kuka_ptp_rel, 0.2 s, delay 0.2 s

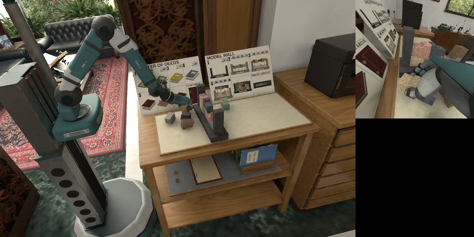R joints -3 38 122 -26 44, 612 65 67, 26 43 -86, 86 -51 0, 32, tips 15 21 125, 24 69 126, 6 67 125. Torso joints 650. Base. Camera 411 -934 733, 12 80 -59, 97 -22 -11

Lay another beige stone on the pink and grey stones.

PTP_REL {A1 3.15, A2 -5.38, A3 1.86, A4 3.48, A5 0.09}
GRIP(17.0)
